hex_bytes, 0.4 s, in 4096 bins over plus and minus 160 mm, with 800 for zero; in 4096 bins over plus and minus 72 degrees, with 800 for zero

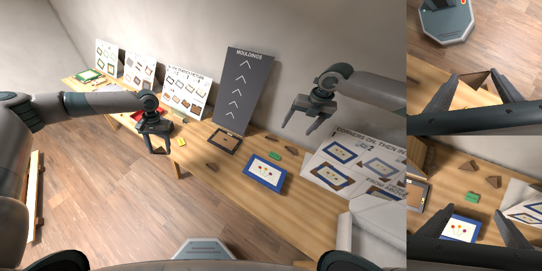R 431 465 459, 6 99 11, 90 -1 -44, 93. L -206 561 397, 0 98 -19, -100 1 5, 75. Base. Head 0 48. Camera 713, 0 75 66, 100 -1 0

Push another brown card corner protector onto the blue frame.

8138348168058018014608037CD7F47FB7FD7FF71F7F97EE7FF800800
